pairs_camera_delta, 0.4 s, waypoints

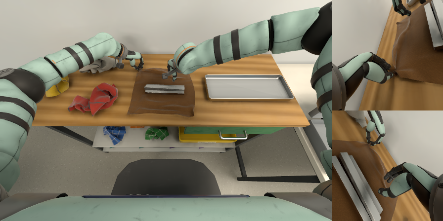R 29 -157 592, 0 45 89, -28 -86 43, 27, tips 13 20 104, 18 59 105, 3 60 105. L -142 -218 667, 2 45 89, -78 57 -27, 0, tips 13 -37 102, 19 -47 105, 4 -45 103. Base. Head 0 55. Camera 1354, 0 -47 -88

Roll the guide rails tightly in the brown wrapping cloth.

R: position x=-22 y=+22 z=-9 rotation rx=-0.1 ry=+6.4 rz=+12.1 grip=-1 thumb thumb_x=+0 thumb_y=-1 thumb_z=+0 index index_x=+0 index_y=+0 index_z=+0 middle middle_x=+0 middle_y=-1 middle_z=+0 | L: position x=+0 y=+0 z=+0 thumb thumb_x=+2 thumb_y=-8 thumb_z=-3 index index_x=-2 index_y=+9 index_z=-3 middle middle_x=+0 middle_y=+0 middle_z=+0 | base forward=+0 left=+0 turn_left=+0.0 | head pan=-0.2 tilt=+0.0
